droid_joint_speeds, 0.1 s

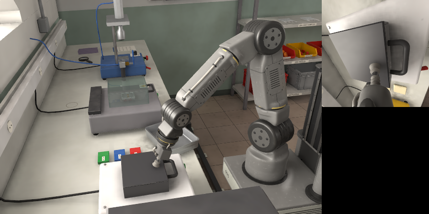R joints 62 8 71 127 -20 32 -70, 468 34 174, 34 -1 -94, -94 -6 -34, 40. Torso joints 499. Camera 557 793 791, -13 -88 -47, -99 16 -3

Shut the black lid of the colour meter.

[-0.05, 0.02, -0.04, 0.03, -0.06, -0.03, 0.06, 0.00, 0.000]
